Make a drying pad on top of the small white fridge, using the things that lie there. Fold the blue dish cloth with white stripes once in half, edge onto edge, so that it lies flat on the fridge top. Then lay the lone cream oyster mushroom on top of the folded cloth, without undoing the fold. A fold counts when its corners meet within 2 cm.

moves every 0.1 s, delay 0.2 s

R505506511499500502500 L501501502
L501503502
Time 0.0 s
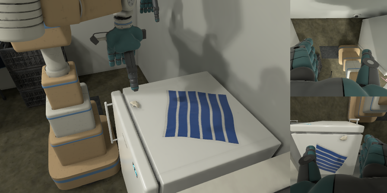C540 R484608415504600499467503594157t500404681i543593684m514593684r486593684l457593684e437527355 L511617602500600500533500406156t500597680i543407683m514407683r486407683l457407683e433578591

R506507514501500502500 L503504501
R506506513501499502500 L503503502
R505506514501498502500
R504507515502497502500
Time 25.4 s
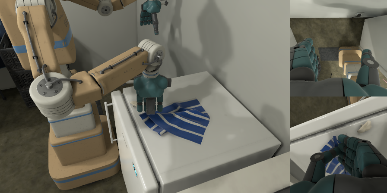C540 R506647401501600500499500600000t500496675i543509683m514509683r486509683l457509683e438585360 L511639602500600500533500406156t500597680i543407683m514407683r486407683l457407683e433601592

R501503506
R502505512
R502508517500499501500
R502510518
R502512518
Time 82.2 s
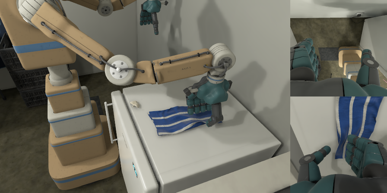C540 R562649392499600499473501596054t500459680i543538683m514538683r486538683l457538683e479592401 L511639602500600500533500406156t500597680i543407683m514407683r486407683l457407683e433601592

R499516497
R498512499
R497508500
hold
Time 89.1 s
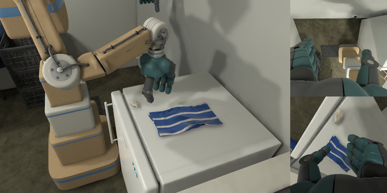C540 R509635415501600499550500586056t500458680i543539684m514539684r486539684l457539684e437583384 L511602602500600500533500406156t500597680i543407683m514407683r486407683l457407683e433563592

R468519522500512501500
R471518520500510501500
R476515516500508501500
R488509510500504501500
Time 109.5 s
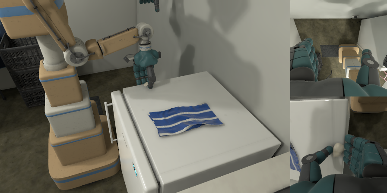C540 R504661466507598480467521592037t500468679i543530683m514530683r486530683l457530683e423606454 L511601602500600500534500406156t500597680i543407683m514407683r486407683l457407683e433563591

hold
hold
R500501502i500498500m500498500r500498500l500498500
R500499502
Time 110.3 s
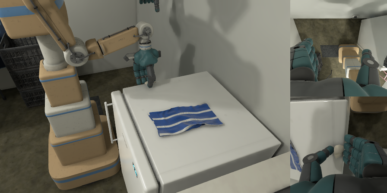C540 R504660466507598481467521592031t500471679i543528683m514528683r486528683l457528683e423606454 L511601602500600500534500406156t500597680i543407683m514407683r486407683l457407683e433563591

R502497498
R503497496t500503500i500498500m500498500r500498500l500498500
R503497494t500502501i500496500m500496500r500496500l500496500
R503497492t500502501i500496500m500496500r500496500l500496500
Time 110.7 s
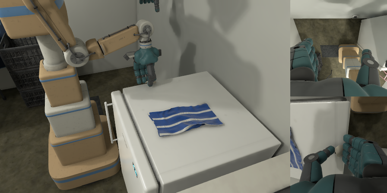C540 R504657465507598481467520592025t500474679i543525683m514525683r486525683l457525683e423606453 L511601602500600500534500406156t500597680i543407683m514407683r486407683l457407683e433563592

R504498491t500503501i500496500m500496500r500496500l500496500
R505497491t500504500i500496500m500496500r500496500l500496500
R505497490t500504500i500496500m500496500r500496500l500496500
R503498493t500504500i500496500m500496500r500496500l500496500
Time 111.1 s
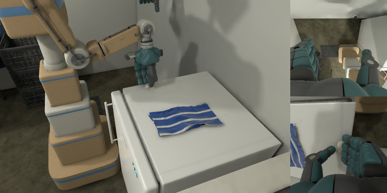C540 R506655460507598481467521592019t500476680i543521683m514521683r486521683l457521683e425606449 L511601602500600500534500406156t500597680i543407683m514407683r486407683l457407683e433563592

Rt500504500i500496500m500496500r500496500l500496500
Rt500504500i500496500m500496500r500496500l500496500
R500500502t500504500i500496500m500496500r500496500l500496500 L500501502
Rt500504500i500496500m500496500r500496500l500496500
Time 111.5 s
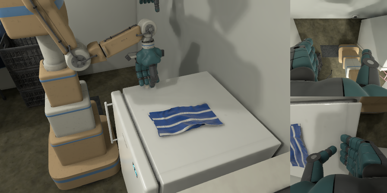C540 R507654457507598481467520592010t500480680i543516683m514516683r486516683l457516683e427606446 L511601602500600500534500406156t500597680i543407683m514407683r486407683l457407683e433563592

Rt500504500i500496500m500496500r500496500l500496500 L501502502
Rt500504500i500496500m500496500r500496500l500496500
R501501500t500504500i500496500m500496500r500496500l500496500
R502499499t500504500i500497500m500497500r500497500l500497500
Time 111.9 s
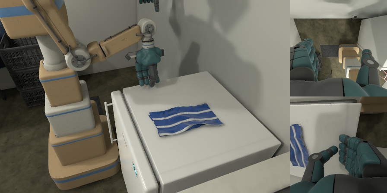C540 R507653457507598481467520592001t500484680i543511683m514511683r486511683l457511683e427606446 L510601602500600500534500406156t500597680i543407683m514407683r486407683l457407683e433563592

R502497498t500501500i500500501m500500501r500500501l500500501
R502496497t500503499i500499500m500499500r500499500l500499500
R502496498t500505498i500498499m500498499r500498499l500498499
R502496499
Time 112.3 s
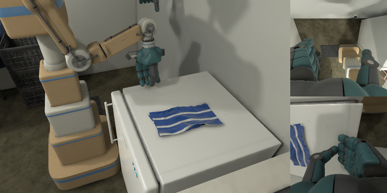C540 R507651456507598481467520592000t500487680i543509684m514509684r486509684l457509684e428606445 L510601602500600500534500406156t500597680i543407683m514407683r486407683l457407683e433563592

R501498500i500498499m500498499r500498499l500498499
Rt500501500i500499500m500499500r500499500l500499500
R500502502500500500500t500500501
Rt500501500
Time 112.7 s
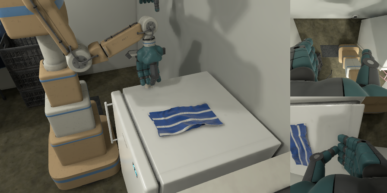C540 R508649455507598481467520592000t500489680i543508683m514508683r486508683l457508683e429606443 L510601602500600500534500406156t500597680i543407683m514407683r486407683l457407683e433563592

Rt500501500
R500502504t500494501i500506501m500506501r500506501l500506501
R499503506t500481501i500520501m500517501r500517501l500520501
R499503508t500475500i500526500m500522500r500522500l500526500
R498502509t500474500i500519499m500524499r500524499l500519499
R498502509i500516499m500516499r500516499l500516499
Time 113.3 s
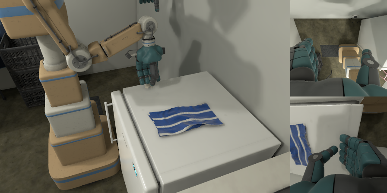C540 R507650456507598481467520592012t500480681i543518684m514518684r486518684l457518684e429606444 L510601602500600500534500406156t500597680i543407683m514407683r486407683l457407683e433563592

R498502509i500510500m500510500r500510500l500510500
R498503510500501501500
R498503511
R498503510500500500500i500501500m500501500r500501500l500501500
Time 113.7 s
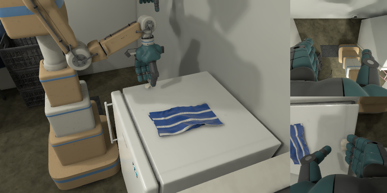C540 R506650459507598481467520592052t500460681i543538684m514538684r486538684l457538684e427606447 L510601603500600500534500406156t500597680i543407683m514407683r486407683l457407683e433563592

R497504509
R497505509
R498505509
R499505508
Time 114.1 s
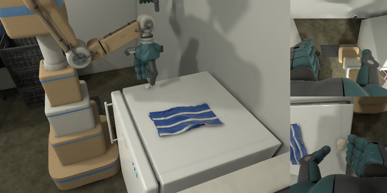C540 R505650462506598481468520593055t500458681i543539684m514539684r486539684l457539684e427605450 L510601602500600500534500406156t500597680i543407683m514407683r486407683l457407683e433563592

R499504507
R499504506
R499504505
R499503504
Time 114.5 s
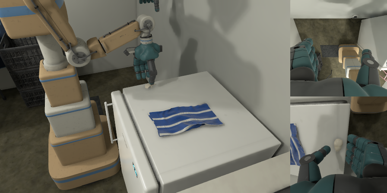C540 R505651465506598481468520593055t500458681i543539684m514539684r486539684l457539684e425605453 L510601602500600500534500406156t500597680i543407683m514407683r486407683l457407683e433563592

hold
R500502502
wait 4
R500502501
hold
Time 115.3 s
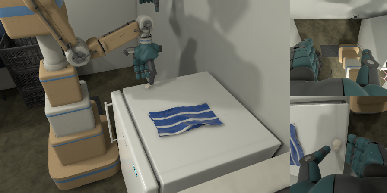C540 R504652466506598481468520593055t500458681i543539684m514539684r486539684l457539684e425605454 L510601602500600500534500406156t500597680i543407683m514407683r486407683l457407683e433563592

hold
hold
R501507502t500495500i500504500m500504500r500504500l500504500
R502512501i500505500m500505500r500505500l500505500
R502516500
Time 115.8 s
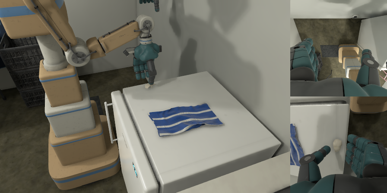C540 R504652465506598481468520593056t500458681i543539684m514539684r486539684l457539684e425605453 L510601602500600500534500406156t500597680i543407683m514407683r486407683l457407683e433563592

R501517501
R501516502
R500514502
R500512502
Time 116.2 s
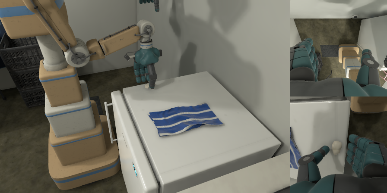C540 R505658465506598481468520593064t500454681i543543684m514543684r486543684l457543684e424606452 L510601602500600500534500406156t500597680i543407683m514407683r486407683l457407683e433563592

R500510502t500501500i500499500m500499500r500499500l500499500
Rt500504500i500498500m500498500r500498500l500498500
R500504503t500505499
R500504504t500506499i500498499m500498499r500498499l500498499
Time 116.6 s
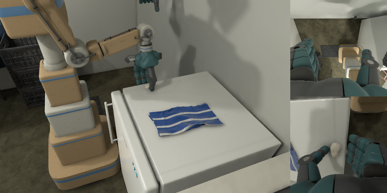C540 R505662465506598481468520592064t500454681i543543684m514543684r486543684l457543684e424606452 L510601603500600500534500406156t500597680i543407683m514407683r486407683l457407683e433563592

R499504504t500505499
R499503504t500506500i500498500m500498500r500498500l500498500
R499503504t500504500i500499500m500499500r500499500l500499500
R499503504t500505499i500498500m500498500r500498500l500498500
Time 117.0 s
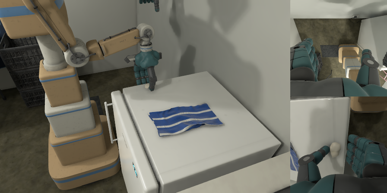C540 R505662465507598480468521592060t500456680i543541683m514541683r486541683l457541683e424606453 L510601602500600500534500406156t500597680i543407683m514407683r486407683l457407683e433563592

R499503504t500504500
R499503504t500505500i500498500m500498500r500498500l500498500
R499503504t500504500
R498503504t500505500i500498500m500498500r500498500l500498500
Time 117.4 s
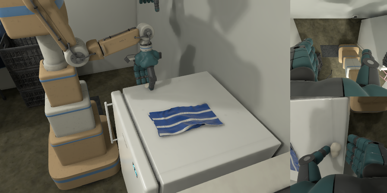C540 R505662466507598481468521592056t500458680i543540683m514540683r486540683l457540683e424606453 L510601602500600500534500406156t500597680i543407683m514407683r486407683l457407683e433563592

R498503504t500504500
R499503504t500505499i500498500m500498500r500498500l500498500
R499503504t500503500
R499503505t500504499i500498500m500498500r500498500l500498500
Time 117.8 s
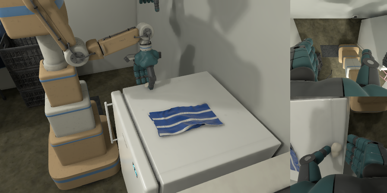C540 R504661467507598481468521592052t500460680i543538683m514538683r486538683l457538683e423606454 L510601602500600500534500406156t500597680i543407683m514407683r486407683l457407683e433563592

Rt500503500
Rt500504500i500498500m500498500r500498500l500498500
Rt500504500
R499503503t500505500
Ri500498500m500498500r500498500l500498500
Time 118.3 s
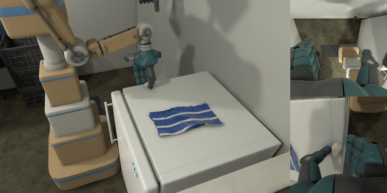C540 R504661467507598481468521592047t500462680i543535683m514535683r486535683l457535683e423606454 L510601602500600500534500406156t500597680i543407683m514407683r486407683l457407683e433563592

Rt500504499
Rt500504499i500498500m500498500r500498500l500498500
Rt500504499
Rt500504500i500499500m500499500r500499500l500499500
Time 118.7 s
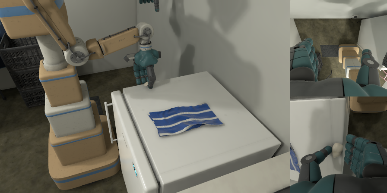C540 R504661467507598481468521592043t500465680i543534683m514534683r486534683l457534683e423606455 L510601602500600500534500406156t500597680i543407683m514407683r486407683l457407683e433563592

Rt500504500i500499500m500499500r500499500l500499500
Ri500499500m500499500r500499500l500499500
Ri500499500m500499500r500499500l500499500
Rt500504500i500499500m500499500r500499500l500499500
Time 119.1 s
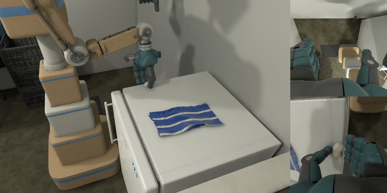C540 R504661467507598481468521592041t500466679i543532683m514532683r486532683l457532683e423606455 L510601602500600500534500406156t500597680i543407683m514407683r486407683l457407683e433563592

Ri500499500m500499500r500499500l500499500
Ri500499500m500499500r500499500l500499500
Ri500499500m500499500r500499500l500499500
Rt500504499i500499500m500499500r500499500l500499500
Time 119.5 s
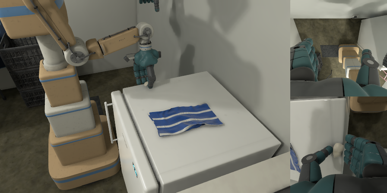C540 R504661467507598480468521592039t500467680i543531683m514531683r486531683l457531683e423606455 L510601602500600500534500406156t500597680i543407683m514407683r486407683l457407683e433563592

Ri500499500m500499500r500499500l500499500
Ri500499500m500499500r500499500l500499500
hold
hold
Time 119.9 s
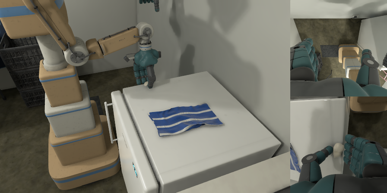C540 R504661467507598480468521592037t500468679i543530683m514530683r486530683l457530683e423606455 L510601602500600500534500406156t500597680i543407683m514407683r486407683l457407683e433563592

Ri500499500m500499500r500499500l500499500
hold
hold
R500503502t500504500
R500502502
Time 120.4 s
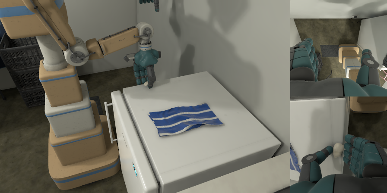C540 R504661467507598480468521592036t500468679i543529683m514529683r486529683l457529683e423606455 L510601602500600500534500406156t500597680i543407683m514407683r486407683l457407683e433563592

R500501503
R499500503i500499500m500499500r500499500l500499500
R500498502m500498500
R500498502t500502500i500498500r500498500l500498500
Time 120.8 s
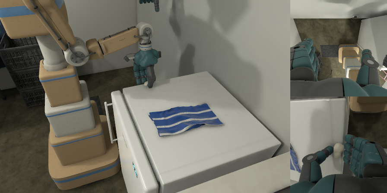C540 R504661467506598481468520592034t500470679i543529683m514529683r486529683l457529683e423606455 L510601602500600500534500406156t500597680i543407683m514407683r486407683l457407683e433563592

hold
R500501502t500503500m500498500
Ri500498500m500498500r500498500l500498500
hold
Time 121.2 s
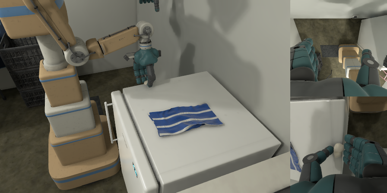C540 R504660468506598481468520593032t500471680i543528683m514528683r486528683l457528683e423606455 L510601602500600500534500406156t500597680i543407683m514407683r486407683l457407683e433563592

Rm500497500
R500499501t500504500i500498500r500498500l500498500
R501496501t500504499
R501495500i500498500r500498500l500498500
R502495499t500504499i500497499m500497499r500497499l500497499
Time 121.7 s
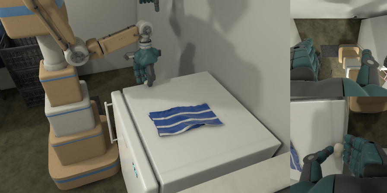C540 R504659467506598481468520593031t500471680i543528683m514528683r486528683l457528683e423606455 L510601602500600500534500406156t500597680i543407683m514407683r486407683l457407683e433563592

R503495496
R504495492501500500500
R506496488
R508496485501500501500
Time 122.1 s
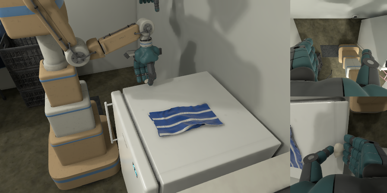C540 R505655465506598482468519593030t500472680i543527683m514527683r486527683l457527683e424605453 L510601603500600500534500406156t500597680i543407683m514407683r486407683l457407683e433563592

R510497482501500501500
R510498480502500501500
R511499477
R512500476501500501500
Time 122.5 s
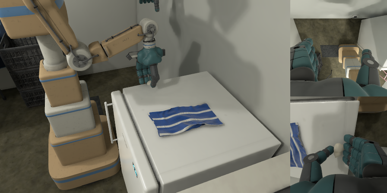C540 R508653457506599484468517593030t500472680i543527683m514527683r486527683l457527683e429605445 L510601602500600500534500406156t500597680i543407683m514407683r486407683l457407683e433563592

R512502475502500501500
R512502475
R513501474502500500500
R513501475502500500500
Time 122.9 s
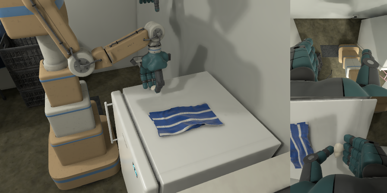C540 R513652446504599487468514594030t500472680i543527683m514527683r486527683l457527683e435604432 L510601602500600500534500406156t500597680i543407683m514407683r486407683l457407683e433563592

R513502474502499501500
R514502473502499501500
R514501472
R514501472502500501500
